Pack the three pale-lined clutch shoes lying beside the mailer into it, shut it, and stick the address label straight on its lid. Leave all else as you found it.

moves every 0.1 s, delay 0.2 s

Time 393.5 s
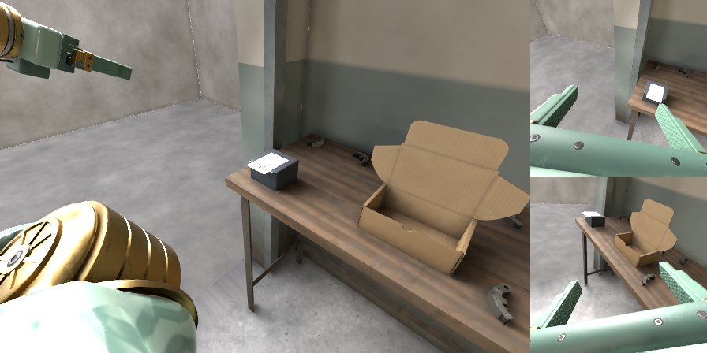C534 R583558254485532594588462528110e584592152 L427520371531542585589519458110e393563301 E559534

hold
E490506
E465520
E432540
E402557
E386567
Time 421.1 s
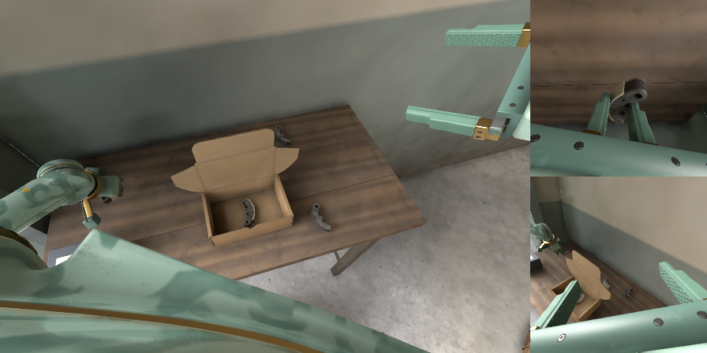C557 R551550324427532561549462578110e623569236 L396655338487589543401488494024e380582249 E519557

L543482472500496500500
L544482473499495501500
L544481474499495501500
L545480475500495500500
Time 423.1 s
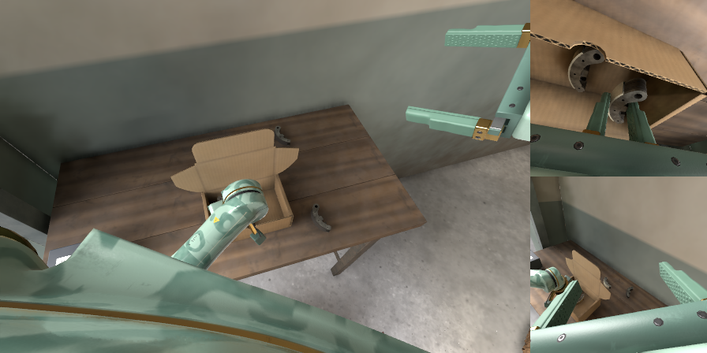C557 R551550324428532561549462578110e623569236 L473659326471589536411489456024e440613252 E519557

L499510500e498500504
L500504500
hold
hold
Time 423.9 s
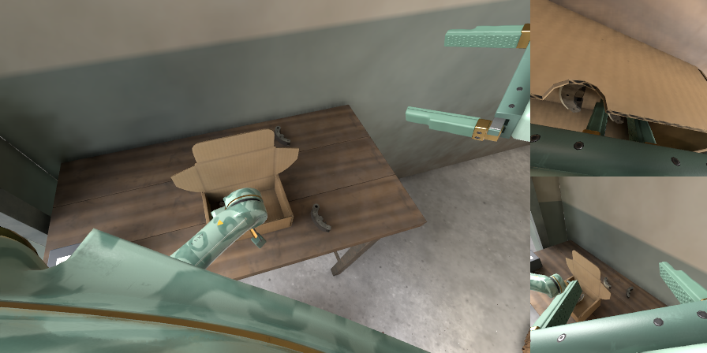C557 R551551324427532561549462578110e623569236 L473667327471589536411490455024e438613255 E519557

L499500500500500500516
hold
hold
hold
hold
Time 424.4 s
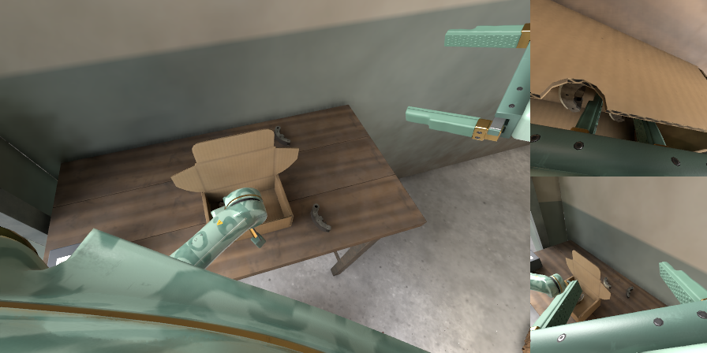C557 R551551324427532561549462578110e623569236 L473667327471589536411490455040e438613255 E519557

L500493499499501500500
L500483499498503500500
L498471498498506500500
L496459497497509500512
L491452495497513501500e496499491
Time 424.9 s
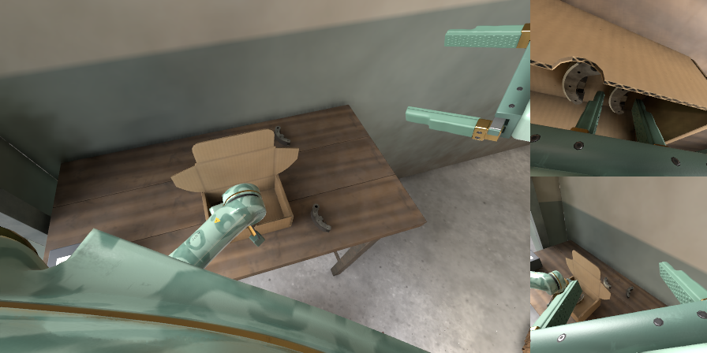C557 R551551324427532561549462578110e623569236 L472660327473590535409489459040e439613253 E519557

L484451493497516501500e489499491
L474455493498519500500e478498490
L464463493499521500500e463495491
L456473495501523501500
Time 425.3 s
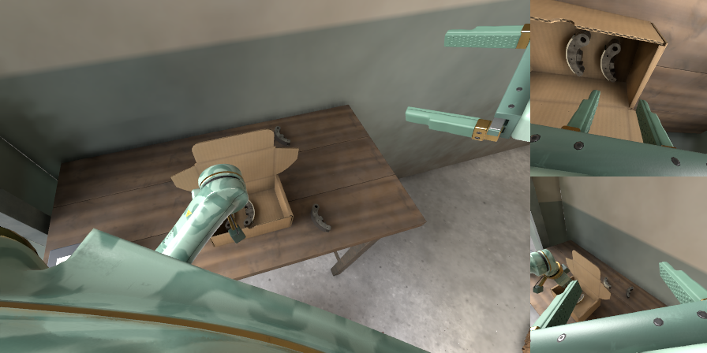C557 R551551324427532561549462578110e623569236 L465639324482591537402488482052e433612249 E519557

L450482498503525502500
L448490502504527502500
L449498506504527502500
L452504512503528503500
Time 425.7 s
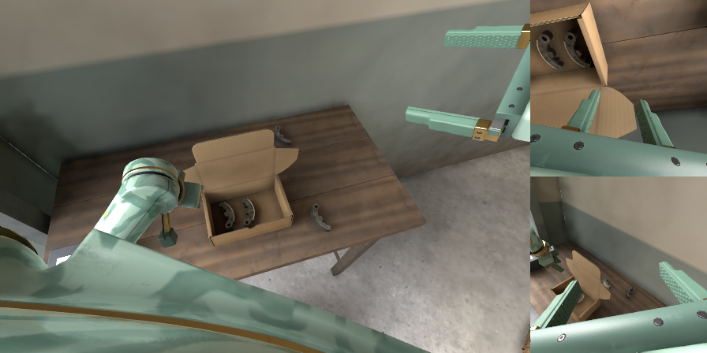C557 R551551324427532561549462578110e623569236 L445631323495589545403486519052e401601246 E519557

L457509517503529503500
L466512523502529503500
L476515528500529504500e475463530
L490517533498529503500e486474546
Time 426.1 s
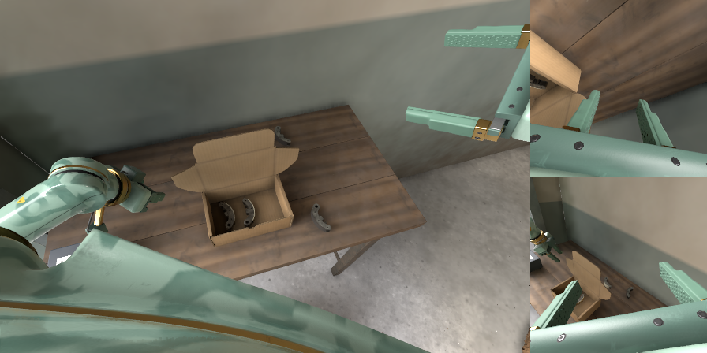C557 R551551324427532561549462578110e623569236 L426635330512588546421480557052e375575249 E519557

L504518537497528503500e497483557
L515516540496526503500e511505553
L525514539496524502500e525526544
L537512536496522500500e534535539
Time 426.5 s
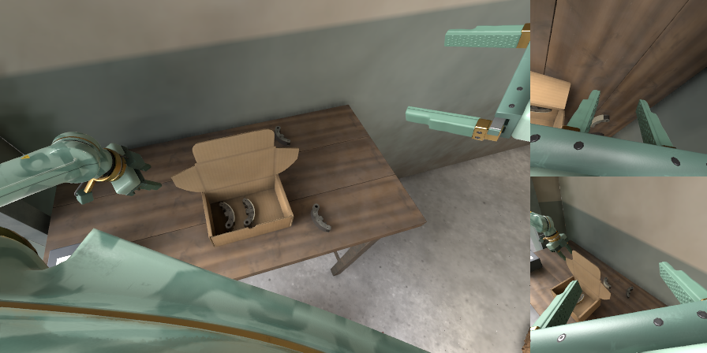C557 R551551324428532561549462578110e623569236 L426643346524591534452480585052e373569270 E519557

L543509532497520499500e540533537
L547507530498518499500e543529536
L549506529499516499500
L549506526500514499500
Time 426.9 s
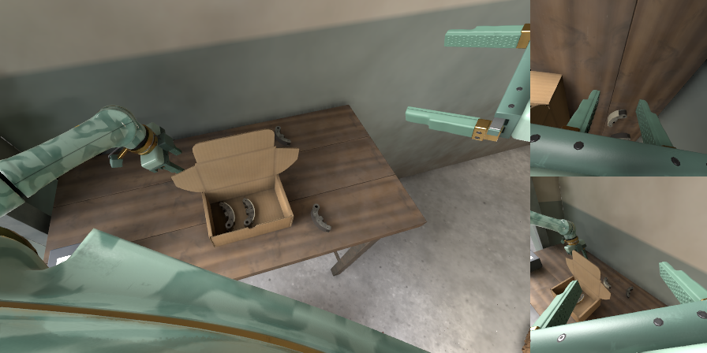C557 R551551324428532561549462578110e623569236 L443648361533592521480486597052e390583287 E519557

L550506525501514498500
L549508523501513498500
L547510520502513498500
L539511515503511498500
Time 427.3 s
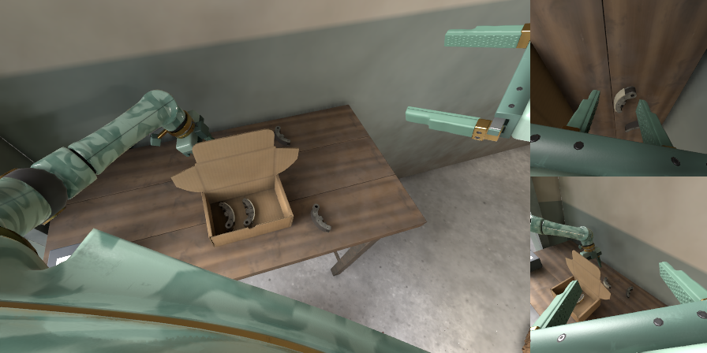C557 R551551324428532561549462578110e623569236 L462650371538591514499486599052e405588298 E519557

L527513509503509498500
L514511504502506498500
hold
L499500500501500500500
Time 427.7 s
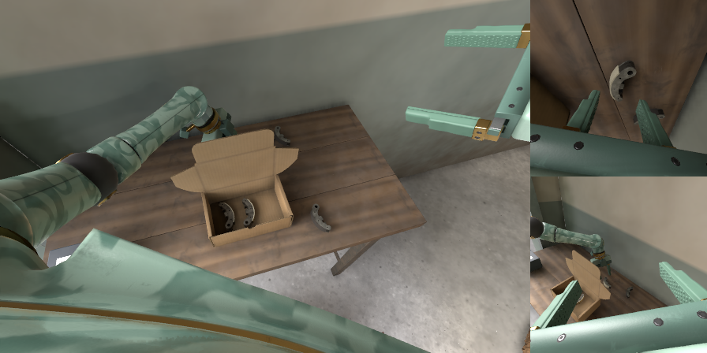C557 R551551324428532561549462578110e623569236 L477655377543590509514483597052e423590307 E519557

L499500499
hold
L501504500
L503510500
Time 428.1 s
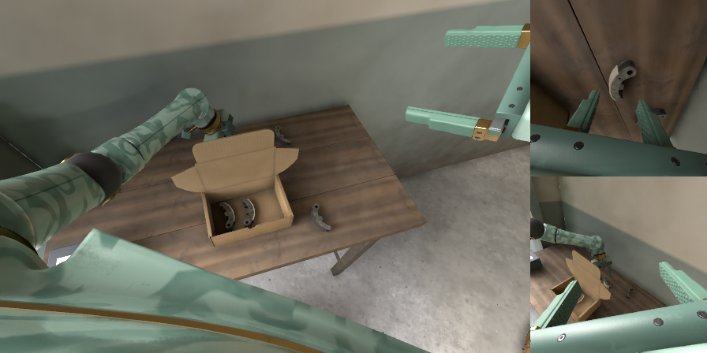C557 R551551324428532561549462578110e623569236 L477656377544589510515482597052e425590307 E519557

L506515499
L506519499501501500500
L505520500
L504517500
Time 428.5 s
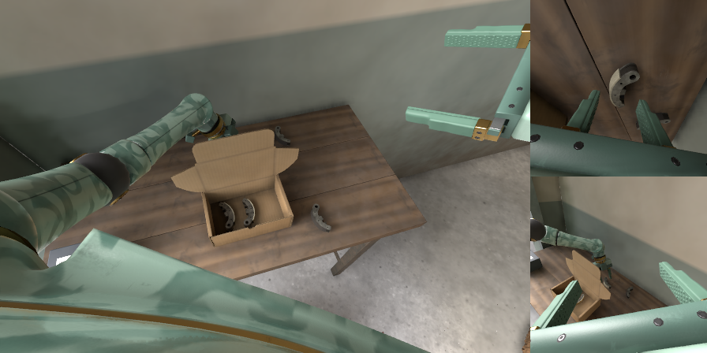C557 R551551324428532561549462578110e623569236 L479661377544589510515482597052e428590307 E519557

L503511500
L501504500
L500502500500500500460
L500502500500500500460
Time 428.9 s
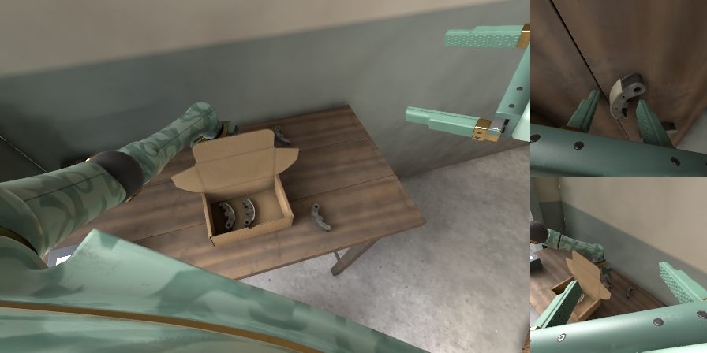C557 R551551324428532561549462578110e623569236 L480667378544589510516481597052e434591309 E519557

L501501500500500500460
hold
hold
hold
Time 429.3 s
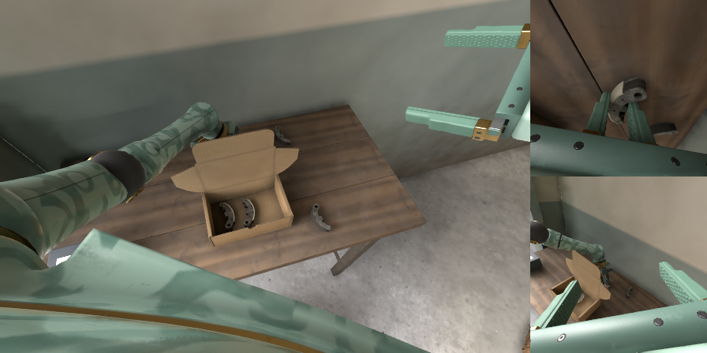C557 R551551324428532561549462578110e623569236 L480668377544589509516482597024e435590309 E519557

L500489500
L500476500
L499462499
L499451499
L500445498
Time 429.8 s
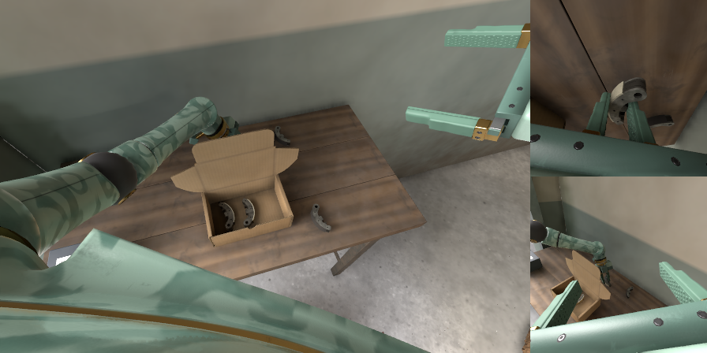C557 R551551324427532561549462578110e623569236 L480658377543590510516481597024e428590307 E519557

L502443496
L502443494
L502443493
L503443491
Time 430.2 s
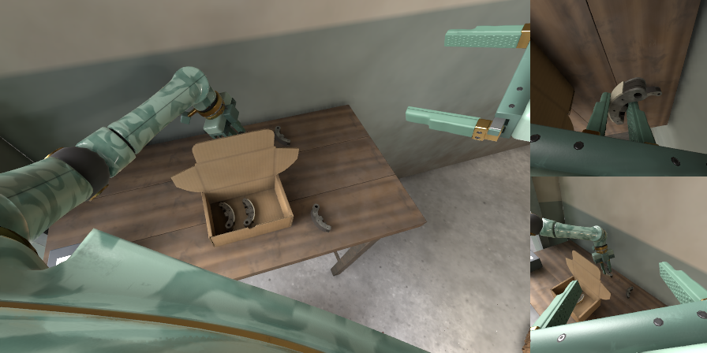C557 R551551324427532561549462578110e623569236 L481635375543590510516481597024e418586308 E519557

L504444488
L505445484
L506446481
L507448477499499500500
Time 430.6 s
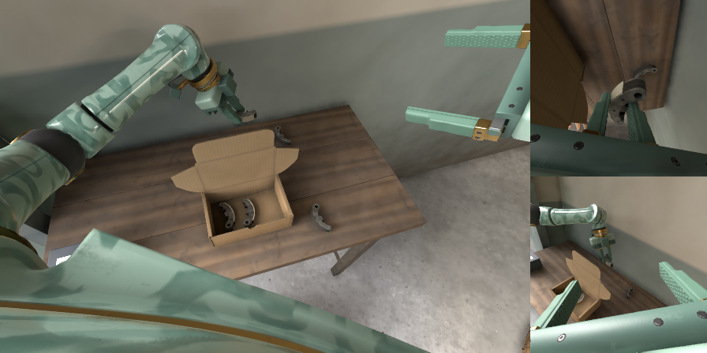C557 R551551324427532561549462578110e623569236 L482614371543590510516481597024e413580311 E519557

L508451472499497500500
L510457466497490500500e492481507
L512463461494483501500
L513474457491478501500
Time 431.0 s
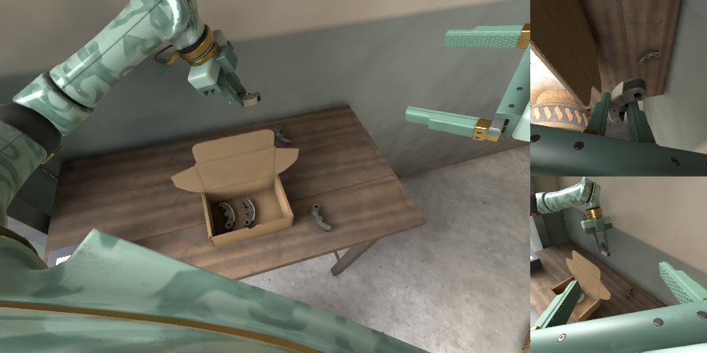C557 R551551324427532561549462578110e623569236 L486590358542590512508483598024e406569315 E519557

L514486456490475501500
L513500458489473502500
L513510462489472502500
L512520467491471501500e513505504
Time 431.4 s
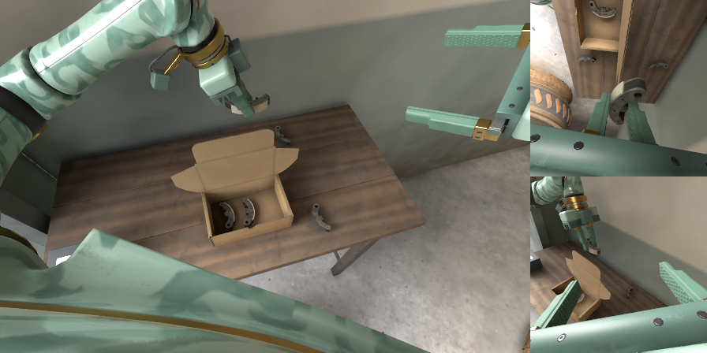C557 R551550324427532561549462578110e623569236 L491584340535593514472496596024e407561319 E519557

L511529471492471501500e514512502
L510538476494471501500e514517499
L510544481496471500500e515523495
L509549487499472499500e514529490
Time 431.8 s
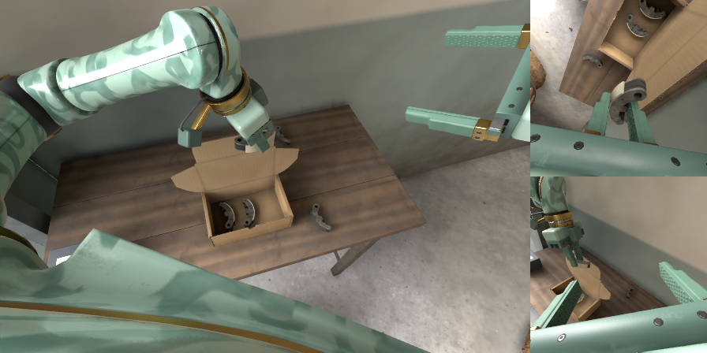C557 R551551324427532561549462578110e623569236 L496597328526595517434504575024e413565320 E519557

L507552492501473499500e512533486
L505554497502474499500
L504554501502476498500
L503553504503479497500
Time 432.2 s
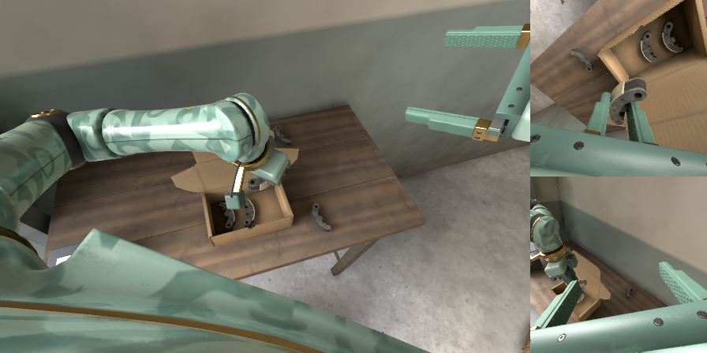C557 R551551324428532561549462578110e623569236 L500620324518595527409505542024e419579314 E519557

L502553507503480497500
L501553508503481497500
L500552509503483497500
L500545508503486498500
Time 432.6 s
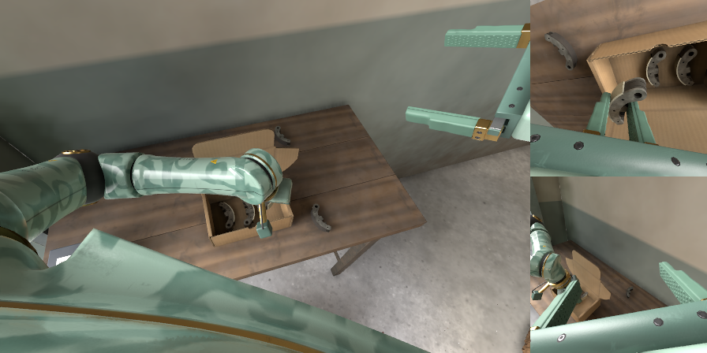C557 R551551324428532561549462578110e623569236 L501644326512593535401508512024e422591305 E519557

L499535506502489498500e508509491
L499526504501492498500
L499520503500494498500
L499517501500495499500
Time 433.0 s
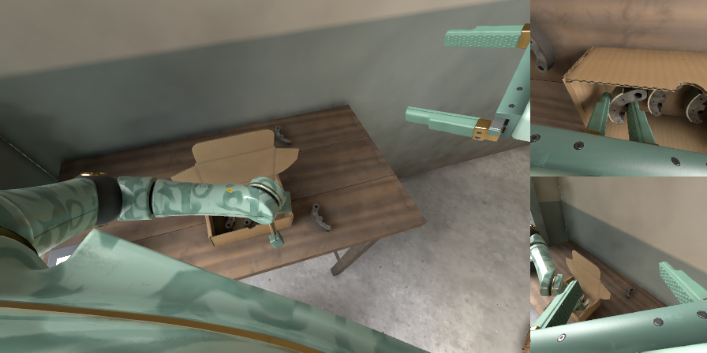C557 R551551324428532561549462578110e623569236 L501661329508591540401511495024e426596300 E519557

L499514501501496499500
L499508501
L500502500
hold
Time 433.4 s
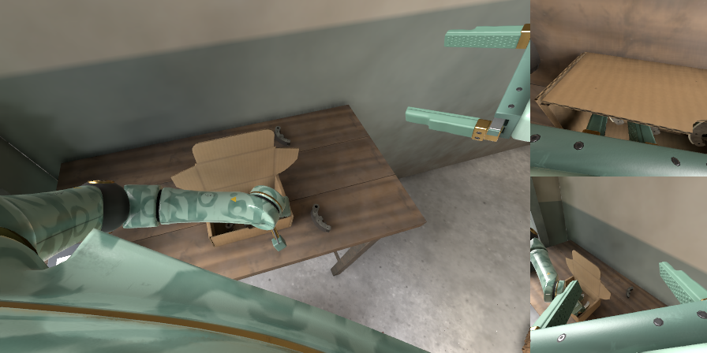C557 R551551324428532561549462578110e623569236 L501667330507591541401513490024e428598298 E519557

hold
L500500500500500500516
hold
hold
L500499499
